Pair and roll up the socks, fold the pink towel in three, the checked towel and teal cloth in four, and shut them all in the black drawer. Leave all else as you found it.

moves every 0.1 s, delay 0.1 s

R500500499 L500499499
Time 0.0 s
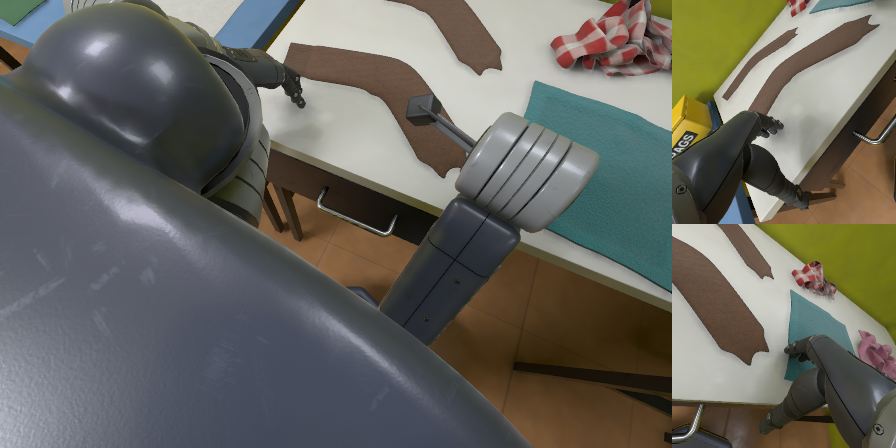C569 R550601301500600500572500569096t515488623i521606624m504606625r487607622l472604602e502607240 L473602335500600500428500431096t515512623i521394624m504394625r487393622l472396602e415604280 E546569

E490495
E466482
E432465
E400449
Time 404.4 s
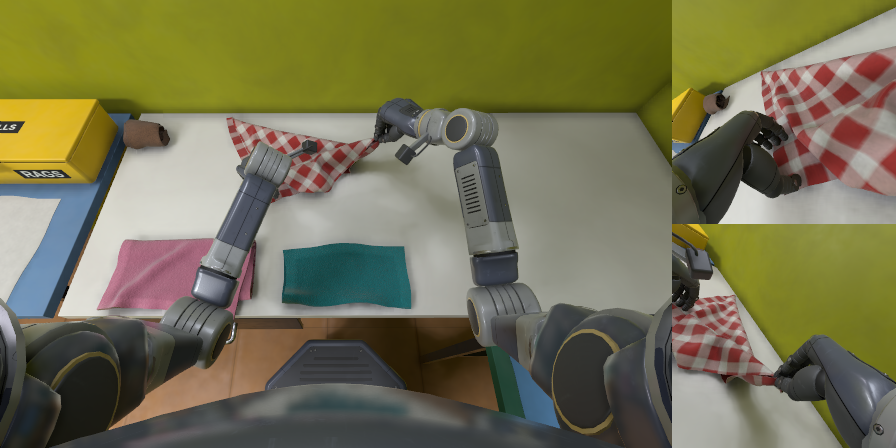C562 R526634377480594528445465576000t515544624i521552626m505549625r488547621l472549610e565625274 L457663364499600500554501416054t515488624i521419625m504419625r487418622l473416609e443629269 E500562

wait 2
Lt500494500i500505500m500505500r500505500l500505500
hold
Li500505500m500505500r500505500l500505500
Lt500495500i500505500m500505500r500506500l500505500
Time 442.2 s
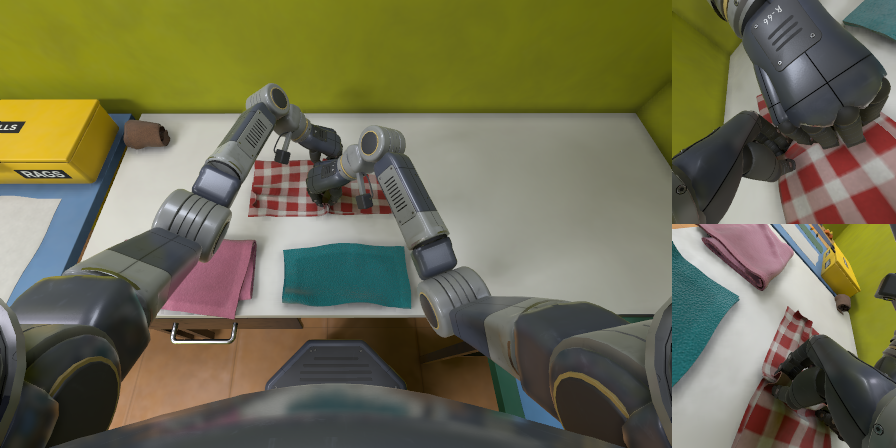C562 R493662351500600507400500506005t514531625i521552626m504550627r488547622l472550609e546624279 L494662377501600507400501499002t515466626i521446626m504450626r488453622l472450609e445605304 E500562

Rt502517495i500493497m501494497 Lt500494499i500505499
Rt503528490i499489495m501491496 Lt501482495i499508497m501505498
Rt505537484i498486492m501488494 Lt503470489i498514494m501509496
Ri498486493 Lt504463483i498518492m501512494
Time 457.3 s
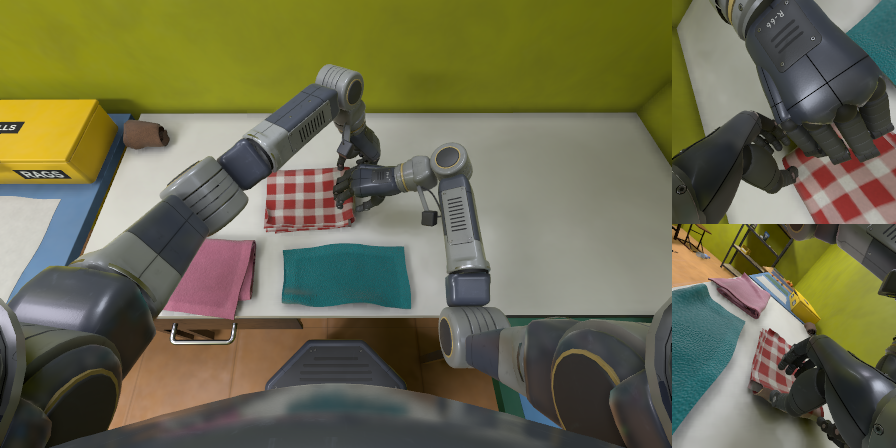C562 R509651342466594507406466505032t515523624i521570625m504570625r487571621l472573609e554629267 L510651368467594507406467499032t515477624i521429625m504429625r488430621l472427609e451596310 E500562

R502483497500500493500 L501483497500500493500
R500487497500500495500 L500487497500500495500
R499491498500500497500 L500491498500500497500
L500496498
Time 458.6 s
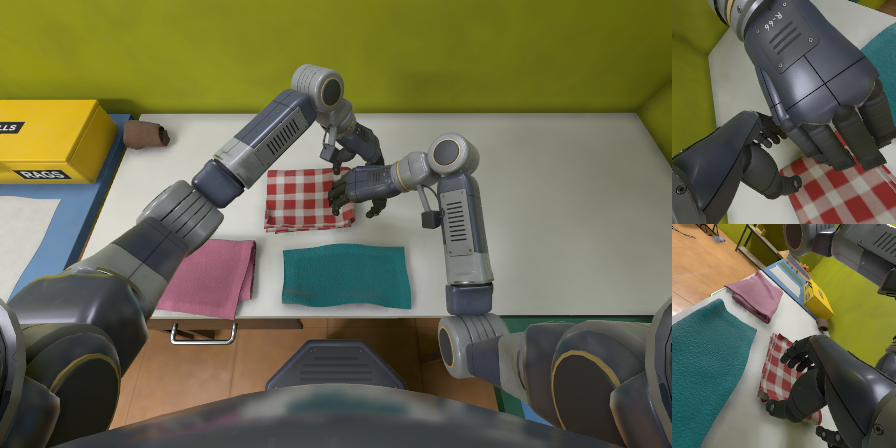C562 R509644329482598505402482505062t515509624i521586626m504585625r487586621l472589609e553631259 L509644355482598505402482499062t515492624i521414625m504414625r487414622l473414610e438607302 E500562

R496503465498499495500 L494503464497500495500
R496504465498499495500 L495504464497500495500
R495504465498499495500 L495505464497500495500
R495505466498499495500 L495505464498500495500
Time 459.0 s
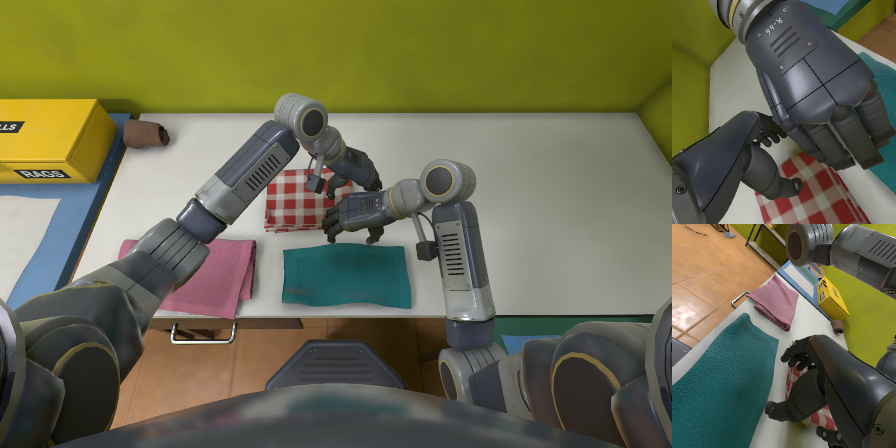C562 R507646314489599502401489504063t515508624i521586625m504586625r487587621l472589609e553632247 L507646339490599502401490500064t515493624i521414625m504414625r487414622l472411609e433617290 E500562

R496507466498499495500 L496507465499501496500
R496509467499500495500 L496509466499501496500
R497510470500500496500 L496511469499500496500
R497510475500500497500 L497511473500500497500
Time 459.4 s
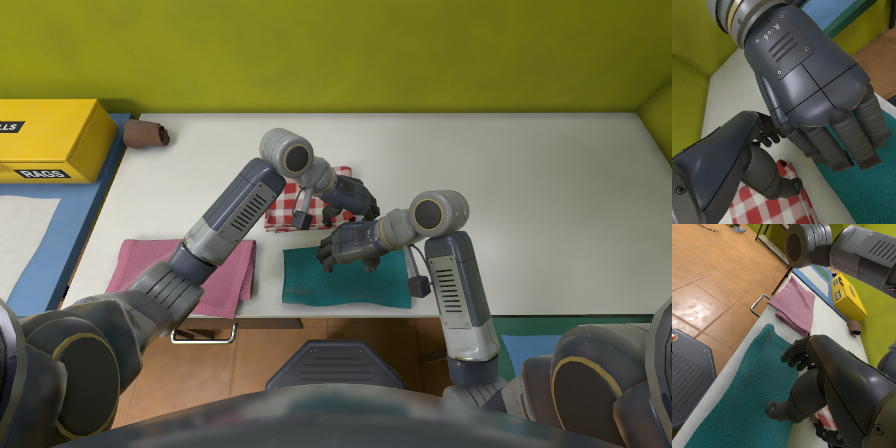C562 R505649299497600500400497504063t515508624i521586625m504586625r487587621l472589609e553632235 L505649324497600500400497500064t515493624i521414625m504414625r487414622l472411609e431625274 E500562

R498509482500500498500 L499508480500500498500
R499506488500500498500 L499505488
L499503494
hold
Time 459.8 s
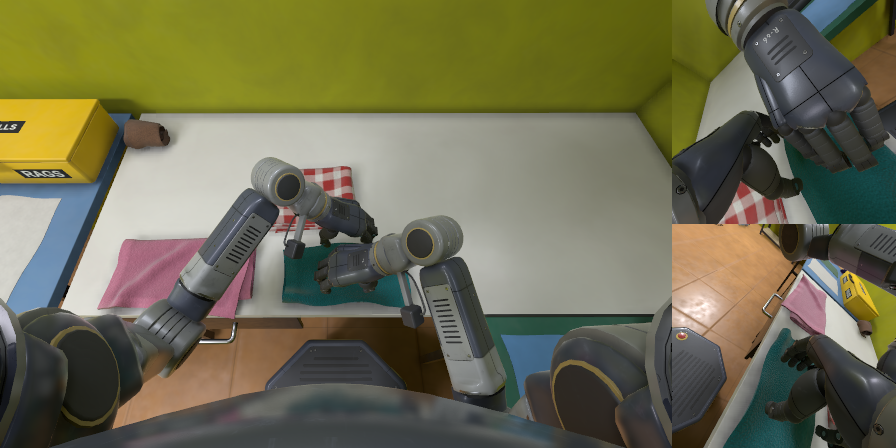C562 R505653293500600500400500504063t515508624i521586625m504586625r487587621l472589609e554630229 L505652317500600500400500500064t515493624i521414625m504414625r487414622l472411609e433628266 E500562

R500500499
hold
R500500499 L500500499
R500503500 L500503499
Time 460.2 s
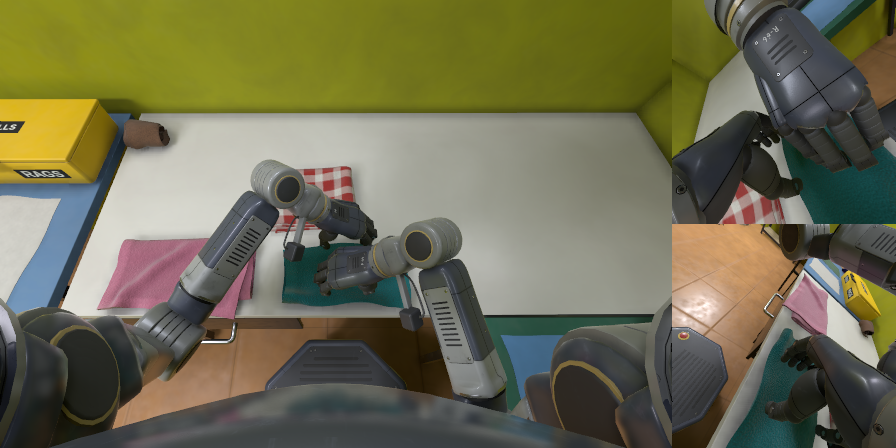C562 R505653292500600500400500504063t515508624i521586625m504586625r487587621l472589609e554630229 L505653317500600500400500500064t515493624i521414625m504414625r487414622l472411609e433628266 E500562

R500507501 L500506499
R500511501 L500511499
R500514501 L500515499
R500515500 L500515499
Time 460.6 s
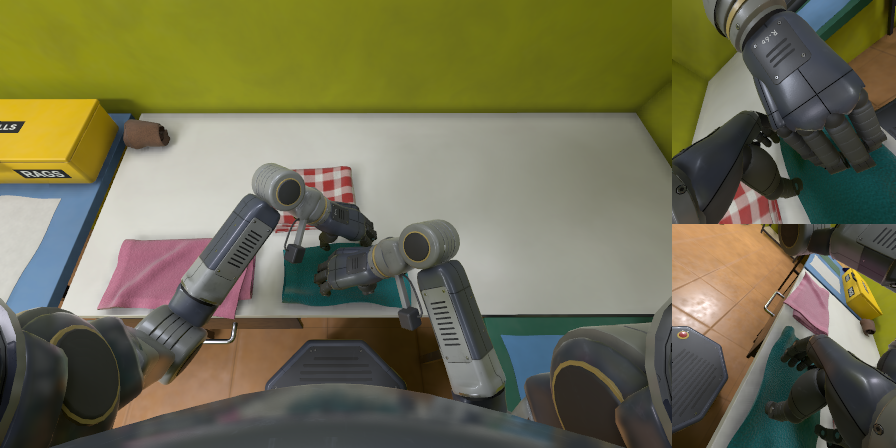C562 R505656293500600500400500504063t515508624i521586625m504586625r487587621l472589609e554630228 L505655317500600500400500500064t515493624i521414625m504414625r487414622l472411609e433629264 E500562

R500513499 L500512499
R500509499 L500509499
R500505499 L500506500
R500503499
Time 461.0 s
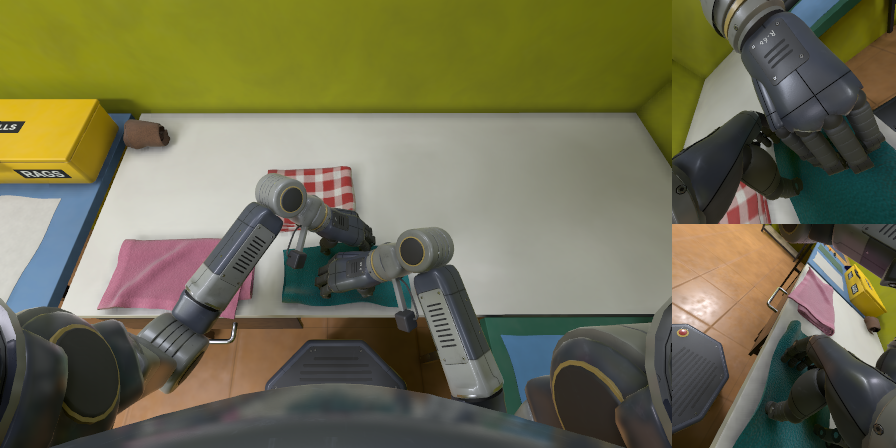C562 R505661293500600500400500504063t515507624i521586625m504586625r487587621l472589609e554630226 L505661317500600500400500500064t515493624i521414625m504414625r487414622l472411609e434630262 E500562

L500502500500500500500
Rm500501501
hold
Rt500505500i500496500m500496501r500495500l500495500 Lt500494500i500504500m500504500r500504500l500502500
Rt500506500i500495500m500495500l500494500 Li500505500m500505500r500505500l500503500
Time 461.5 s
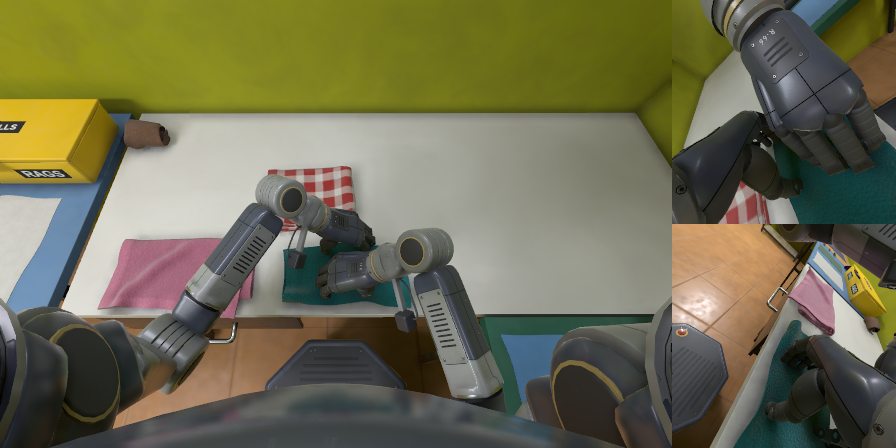C562 R505662294500600500400500504063t515507624i521586625m504586625r487587621l472589609e554630226 L505662317500600500400500500064t515493624i521414625m504414625r487414622l472411609e434630262 E500562

Rm500495500r500495500l500495500 Lt500494500r500505500l500503500
Rt500505500i500495500m500495500r500495500l500495500 Lt500495500i500505500m500505500r500505500l500503500
Rt500505500i500495500m500495500r500495500l500495500 Lt500495500i500505500m500505500r500505500l500504500
Ri500495500m500495500r500495500l500495500 Lt500495500i500505500r500505500
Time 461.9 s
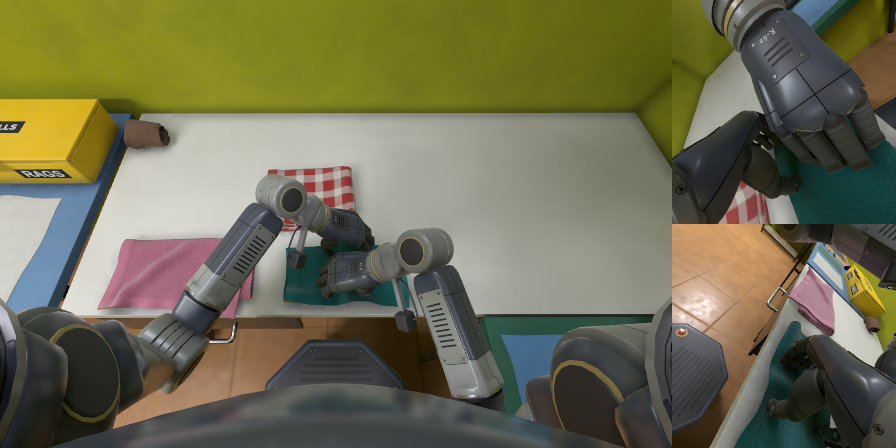C562 R505661294500600500400500504053t515512624i521580625m504580625r487579621l472579609e554630226 L505661317500600500400500500052t515487624i521420625m504421625r487421622l472417610e434630262 E500562

Rt500505500i500495500m500495500r500495500l500495500 Li500505500m500504500r500505500l500503499
Ri500495500m500495500r500495500l500495500 Lt500496500i500505500m500504500r500505500l500503500
Rt501505500i500495500m500495500r500495500l500495500 Lt500496500i500505500m500504500r500505500l500504500
Rt501505500i500495500m500495500r500495500l500495500 Lt500496500i500505500m500504500r500505500l500505500
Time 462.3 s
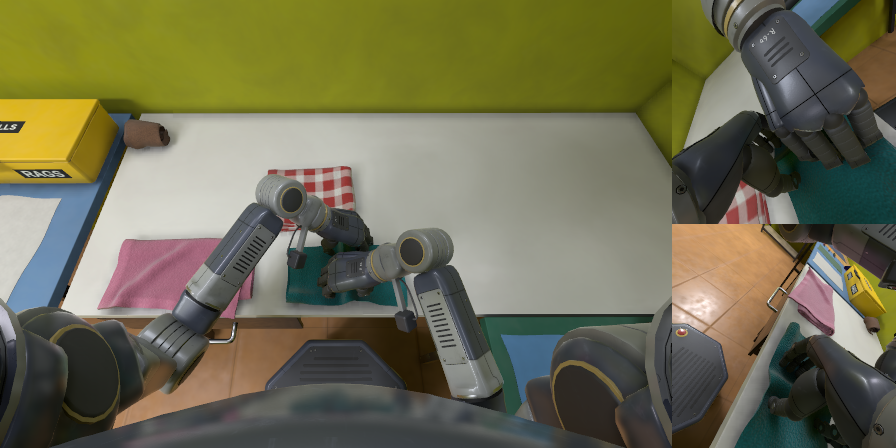C562 R505661294500600500400500504044t514516624i521575625m504575625r487572621l472573609e554630226 L505661317500600500400500500044t515484624i521424625m504425625r487428622l472421609e434630262 E500562

Rt501505500i500495500m500495500r500496500l500495500 Lt500496500i500505500m500504500r500505500
Rt500505500i500495500m500495500r500495500l500495500 Lt499496500i500505500m500504501r500505500l500505500
Rt500505500i500494500m500495500r500496500l500495500 Lt499495500i500505500m500504501r500505500l500505500
Rt500505500i500494500m500495500r500496500l500495500 Li500506500m500504500r500505500l500505500
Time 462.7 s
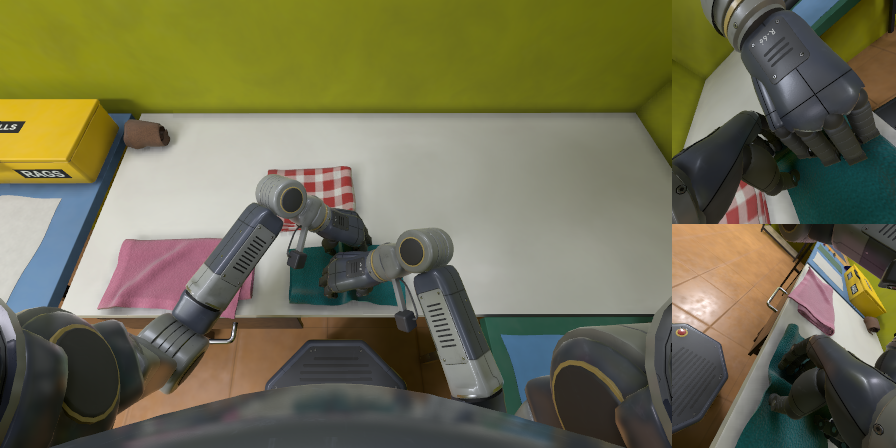C562 R505661294500600500400500504036t515519624i521570626m504570625r487567621l472568609e554630226 L505661317500600500400500500037t515481624i521428626m504429625r488433622l472427609e434630262 E500562

Rt501505500i501494500m500495500r500495500l500495500 Lt500495500i500506500m500505500r500505500l500505500
Rt501506500i501494500m500495500l501495500 L499502499t500495500i500506500m500505500r500505500l500505500
Rt501506500i500493500m500495500r500495500l501495500 Lt500495500i499506500m500504500r500505500l501505500
Rt500506500i500493500m500495500r500495500l500495500 Lt500495500i499507500m500505500r500505500l501506500
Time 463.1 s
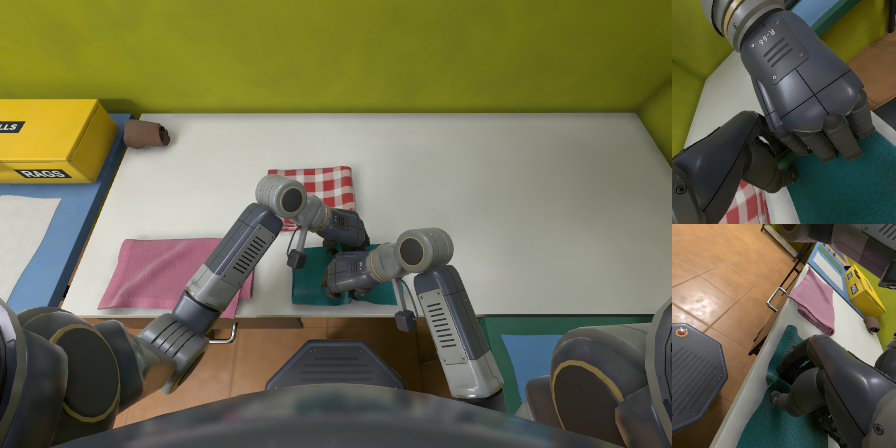C562 R505661294500600500400500504026t515523625i521564626m504565625r487562621l472561609e554630226 L505661317500600500400500500027t515477624i521434626m504435625r487440622l472433609e434630262 E500562

Rt500507500i500493499m500495500r500495500l500495500 Lt500494500i500507499m500505500r500505500l500505500
Rt500507500i500492499m500495500r500495500l500495500 Lt500494500i500508499m500504500r500506500l500505500
Rt501505499i500492499m500495500r500495500l500495500 Lt499494499i500507499m500505500r500506500l500505500
Rt501503499i500493499m500494499r500495500l500495500 Lt499493500i500506500r500506500l500505500
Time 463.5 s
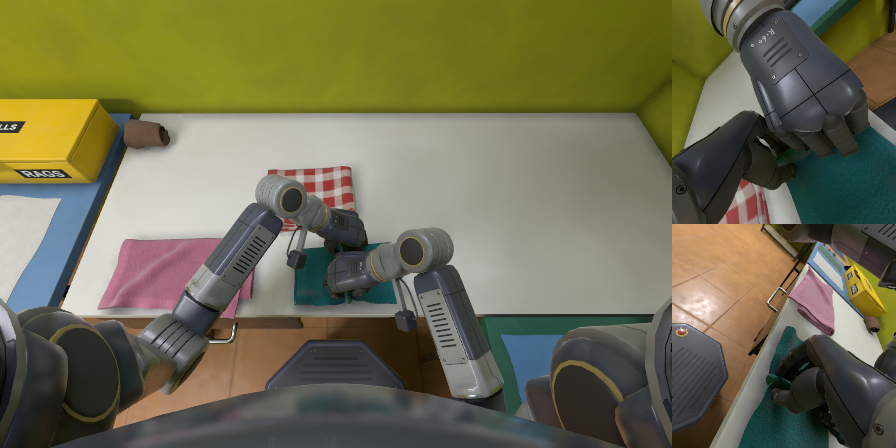C562 R505661294500600500400500504016t514527625i521557626m504559626r487555622l472554609e554630227 L505661317500600500400500500015t516472625i521441626m504442625r487447622l472441609e434630262 E500562

Ri500492499m500494499r500495500l500495500 Li500507499m500504500r500506500l500505500
Ri500493499m500494500r500494500 Lt499493499i500507499m500504500l500505500
Ri500498499m500495500 Lt499497499i500503499m500505500l500506500
R501503499m500494500 Lm500505500l500505500
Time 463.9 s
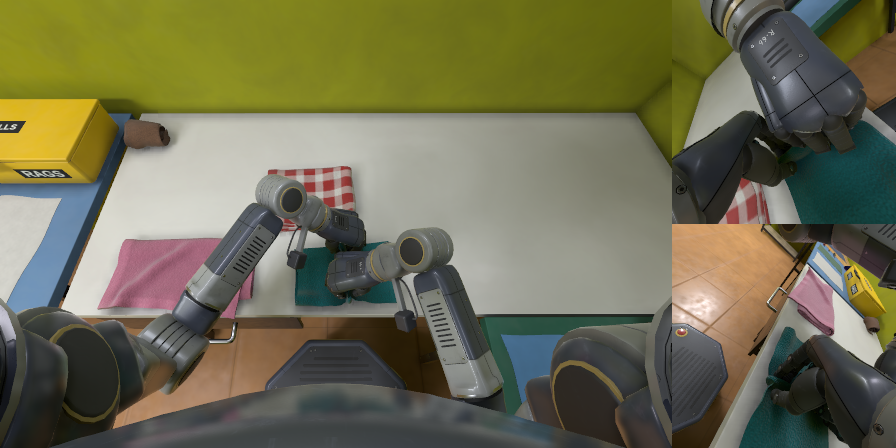C562 R505661294500600501400500504013t514525625i521553626m504554626r487550622l472550610e554630227 L505661317500600500400500500010t516469625i521444626m504445626r487453622l472447609e434630262 E500562

Rm500493499 Lm500506500
Rt501511498i499494498m501497498r501498499 Lm500506499
Rt502524494i499488495m501495497 Lt500485496i499508498m500503498
Rt504535488i498482492m501492495 Lt502473491i499514495m500506496
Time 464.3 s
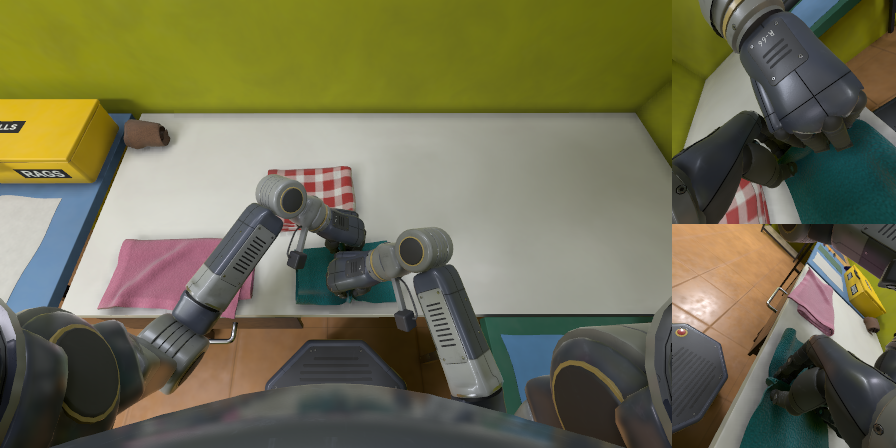C562 R505661294500600501400500504009t514526625i521550626m504550625r487548622l472549609e554630227 L505661317500600500400500500008t516470625i521445626m504449626r487453622l472451609e434630262 E500562

Rt504536486i498481491m501492495 Lt503464485i498518492m500508495
Rt504535486m501491495 Li498518492m501509495
hold
Ri498480490 Lt504467485m501510495
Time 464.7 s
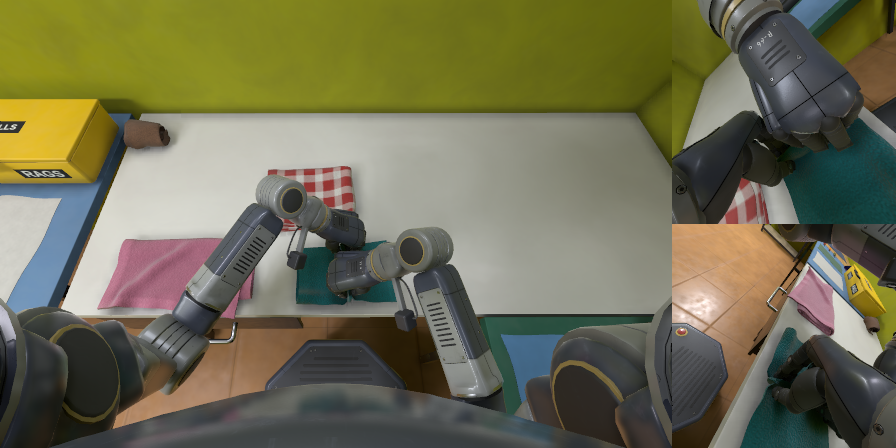C562 R505661294500600501400500504006t514529624i521550626m505550625r487548622l472549609e554630227 L505661317500600500400500501004t515467625i517446625m504448625r487453622l472451609e434630262 E500562

Rt505535486
Li502519492
Lt504467485
Rm500490495e508499500
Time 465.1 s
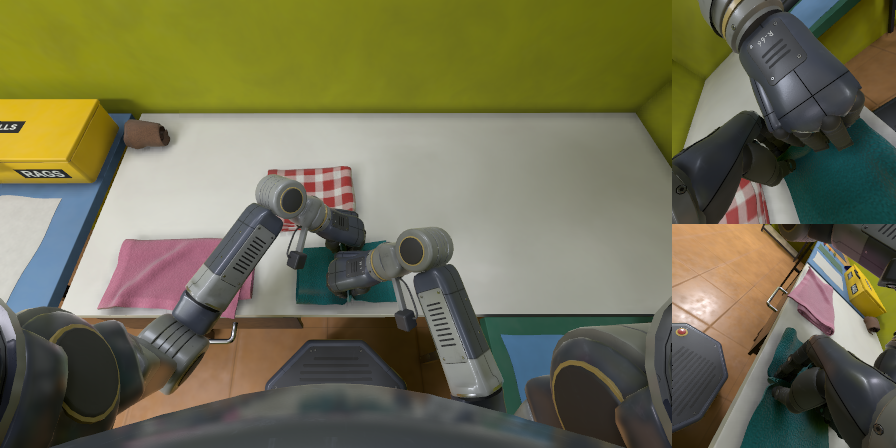C562 R505661294500600501400500504006t514530624i521551626m504551625r487548622l472549609e554630227 L505661317500600500400500500004t517466624i520446626m503448625r487453622l472451609e434630262 E500562

R500503498e512499502 Le497499501
Re511500502
Re510500502
Re510500502
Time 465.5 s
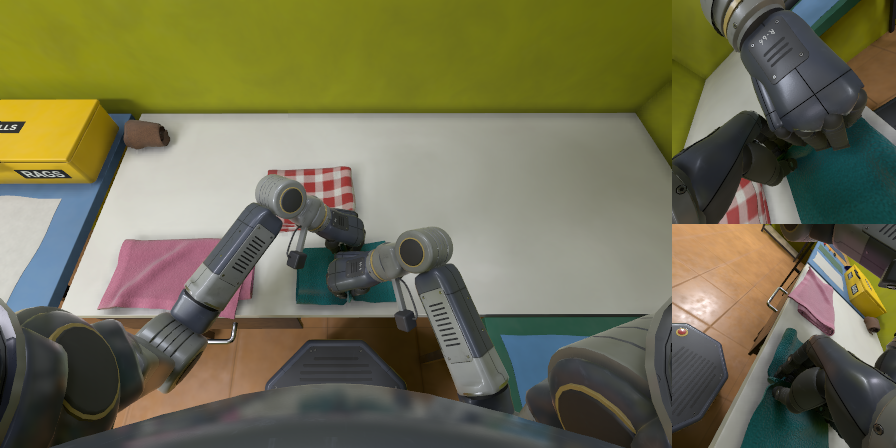C562 R505662294500600500400500504006t514530624i521551626m502550625r487548622l472549609e557630228 L505661317500600500400500500003t518466624i522446626m503449625r487453622l472451609e433630262 E500562

Rm503490496e510500502
Re511499503
Re511499503
Rm501490495e511499503
